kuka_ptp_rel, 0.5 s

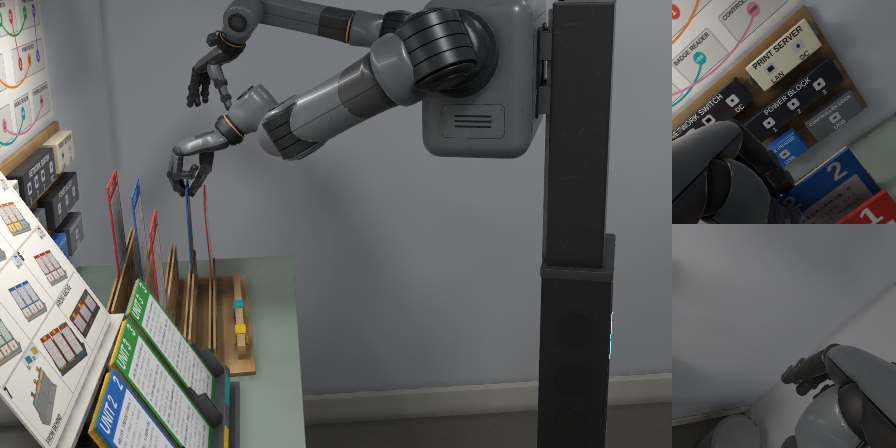R joints 58 61 -34 61 -128 71 -149, 723 -394 357, 0 0 -100, 91 -42 0, 96, tips 17 -13 122, 29 106 123, 6 107 125, -18 107 121. L joints 65 -2 -71 56 10 -86 98, 663 -116 230, 23 10 -97, -89 -39 -25, 1, tips 17 -36 124, 24 -54 125, 6 -54 125, -13 -40 66. Torso joints 767. Base. Camera -176 1572 689, 29 -92 -28, -96 -29 -4

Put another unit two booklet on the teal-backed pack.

R: PTP_REL {A1 0.00, A2 0.07, A3 0.01, A4 0.12, A5 0.01, A6 0.07, A7 0.05}
L: PTP_REL {A1 1.40, A2 1.03, A3 -0.34, A4 1.66, A5 2.03, A6 -1.13, A7 -0.08}
L: GRIP(0.0)
L: SET_thumb({thumb_x 4.8, thumb_y -31.1, thumb_z -17.3})
L: SET_index({index_x -0.5, index_y 15.5, index_z -7.7})
L: SET_middle({middle_x 0.0, middle_y 15.3, middle_z -9.7})
L: SET_ring({ring_x 0.2, ring_y 0.6, ring_z -3.2})
